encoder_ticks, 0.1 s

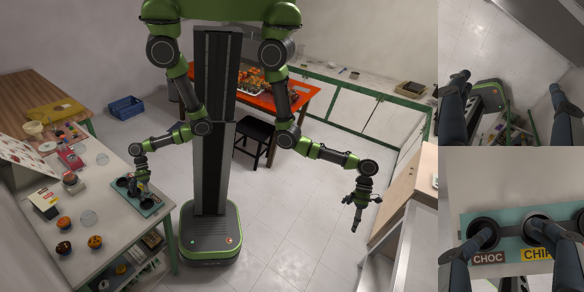R joints 83 -29 101 43 -87 35, 210 -398 63, 27 -27 -93, -71 -71 0, 65, tips 0 -41 145, 12 41 147, -12 41 147. L joints 54 15 79 39 -79 107, 440 592 168, 3 1 -100, 96 -28 2, 126, tips 0 75 145, 12 -74 147, -12 -74 147. Torso joints 833. Base. Camera 993 -86 1022, -77 9 -63, 7 100 5
2996,1723,3200,2538,1055,2452,65,0,-41,145,12,41,147,-12,41,147,2659,2224,2942,2489,1147,3265,126,0,75,145,12,-74,147,-12,-74,147,833,0,0,2048

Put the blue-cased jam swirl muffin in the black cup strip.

2961,1765,3230,2561,1059,2543,65,0,-41,146,12,40,147,-12,41,147,2658,2223,2943,2489,1147,3266,126,0,75,145,12,-74,147,-12,-74,147,833,0,0,2048
